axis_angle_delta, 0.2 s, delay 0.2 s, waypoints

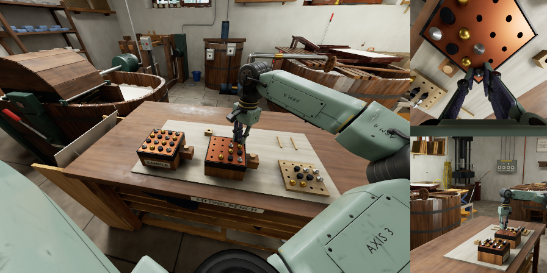R 667 134 122, 1 0 -100, 42 91 0, 18. Base. Camera 230 43 485, 66 39 -64, 51 -86 0

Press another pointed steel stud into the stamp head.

position: -0.1 0.0 0.3; rotation: -0.16 0.65 -0.74 0.5; gripper: 3.2
base: 0.0 0.0 0.0
